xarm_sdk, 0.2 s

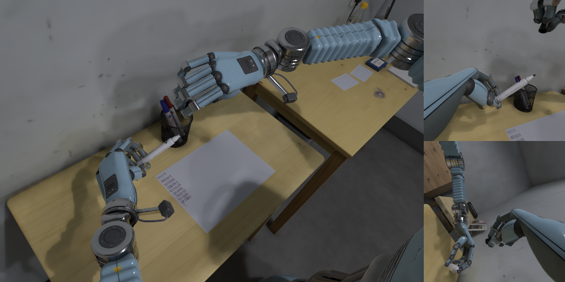R 586 146 289, 41 44 -80, -9 89 44, 4, tips 17 81 126, 25 102 127, 6 102 127, -11 96 122, -28 99 106. L 641 225 108, 8 -72 -69, -96 12 -24, 10, tips 17 -74 126, 25 -100 127, 6 -101 127, -11 -94 122, -28 -97 106. Camera 320 438 665, 36 -54 -76, -68 -71 18
right.set_servo_cartesian([586.4, 146.4, 288.8, 151.2, 24.0, 173.3])
right.set_gripper_position(35)
right.move_thumb(16.9, 80.7, 125.8)
right.move_index(25.1, 101.7, 127.3)
right.move_middle(6.2, 101.6, 127.0)
right.move_ring(-11.1, 96.3, 122.5)
right.move_little(-27.8, 99.1, 106.2)
left.set_servo_cartesian([641.1, 225.0, 108.5, -161.0, -43.0, -110.5])
left.set_gripper_position(76)
left.move_thumb(17.1, -74.5, 126.3)
left.move_index(24.9, -100.2, 127.3)
left.move_middle(5.9, -101.2, 127.1)
left.move_ring(-11.1, -94.4, 122.4)
left.move_little(-28.0, -97.3, 106.2)

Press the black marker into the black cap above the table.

right.set_servo_cartesian([586.4, 146.5, 288.8, 151.2, 24.1, 173.2])
right.set_gripper_position(0)
right.move_thumb(19.8, 96.2, 119.4)
right.move_index(23.5, 88.9, 123.5)
right.move_middle(5.9, 93.8, 124.3)
right.move_ring(-11.1, 96.2, 122.5)
right.move_little(-27.7, 99.0, 106.2)
left.set_servo_cartesian([630.7, 219.8, 114.7, -160.2, -50.1, -105.5])
left.set_gripper_position(1)
left.move_thumb(19.9, -91.0, 119.2)
left.move_index(23.3, -87.1, 123.6)
left.move_middle(5.6, -92.1, 123.9)
left.move_ring(-11.1, -94.3, 122.5)
left.move_little(-28.0, -97.2, 106.1)
